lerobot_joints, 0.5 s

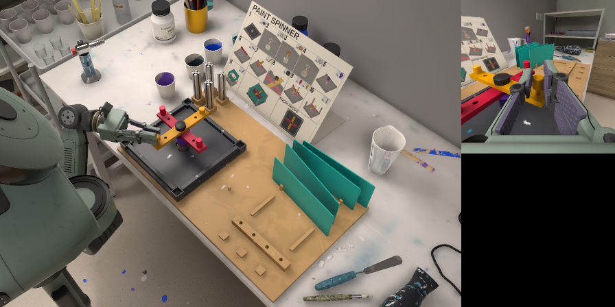R joints -109 29 46 122 53 95 42, 506 182 153, 57 -82 0, -82 -57 -1, 16. Torso joints 591. Camera 146 -634 1195, 37 48 -80, 78 -62 -1
{"j1.pos": -109.5, "j2.pos": 28.8, "j3.pos": 46.1, "j4.pos": 121.9, "j5.pos": 53.0, "j6.pos": 95.2, "j7.pos": 41.9, "grip.pos": 14, "t1.pos": 590.8}

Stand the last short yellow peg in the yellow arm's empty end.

{"j1.pos": -109.6, "j2.pos": 28.2, "j3.pos": 46.3, "j4.pos": 121.8, "j5.pos": 53.4, "j6.pos": 95.7, "j7.pos": 42.3, "grip.pos": 8, "t1.pos": 590.7}
